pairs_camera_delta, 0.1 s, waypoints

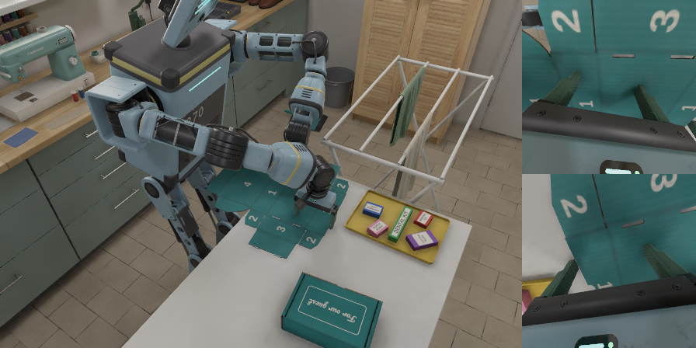R 174 145 1327, 1 75 67, -88 -31 36, 110. L 108 35 1454, -8 83 55, 76 41 -51, 91. Base. Camera 998, -4 -75 -66

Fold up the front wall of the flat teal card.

R: position x=-6 y=-1 z=+2 rotation rx=+0.4 ry=-0.8 rz=+0.5 | L: position x=+0 y=+11 z=+9 rotation rx=-0.2 ry=-0.2 rz=+0.1 | base forward=+0 left=+0 turn_left=+0.0
